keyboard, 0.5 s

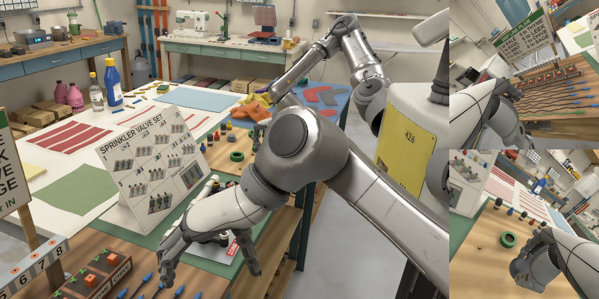R 156 648 1283, 0 100 0, -65 0 76, 25, tips 15 29 134, 27 70 136, 7 70 135, -11 45 61. L -14 388 384, 0 100 0, 100 0 4, 104, tips 9 10 133, 25 -112 135, 7 -113 135, -11 -113 131. Base. Camera 1567, 0 46 89, 100 -1 0

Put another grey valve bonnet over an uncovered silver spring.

R> a40 r49 s82 q4 x14 L> s1
